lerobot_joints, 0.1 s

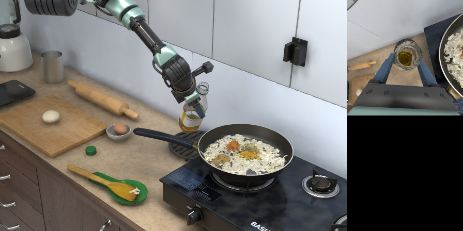R joints -79 80 130 113 -24 -79 97, 391 268 226, 25 59 -77, 46 -77 -45, 59. Torso joints 891. Camera 316 -1147 994, 1 87 -49, 100 -1 0
{"j1.pos": -79.5, "j2.pos": 80.1, "j3.pos": 130.3, "j4.pos": 113.1, "j5.pos": -24.1, "j6.pos": -79.1, "j7.pos": 97.4, "grip.pos": 73, "t1.pos": 891.2}

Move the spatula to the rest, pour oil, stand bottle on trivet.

{"j1.pos": -72.4, "j2.pos": 82.8, "j3.pos": 129.9, "j4.pos": 112.5, "j5.pos": -23.6, "j6.pos": -78.9, "j7.pos": 103.3, "grip.pos": 61, "t1.pos": 891.2}
